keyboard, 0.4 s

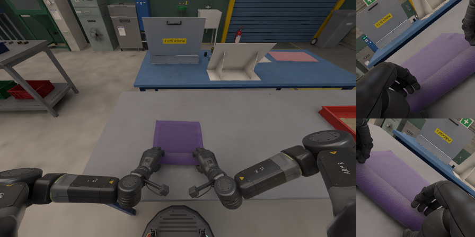R 88 580 259, -16 92 35, -19 -38 91, 40, tips 15 20 124, 21 75 125, 4 75 125, -12 74 122, -28 76 109. L -85 580 264, 15 92 35, -19 38 -91, 39, tips 15 -20 124, 21 -74 125, 4 -74 125, -12 -74 122, -28 -75 109. Base. Head 0 46. Camera 607, 0 73 68, 100 0 0

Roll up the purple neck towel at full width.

R> f2 w7 x11 thumb 0 2 1 index 0 -5 0 middle 0 -4 0 ring 0 -3 0 little 0 -4 0 L> f2 w7 k1 x9 thumb 0 -2 1 index 0 4 0 middle 0 4 0 ring 0 3 0 little 0 3 0
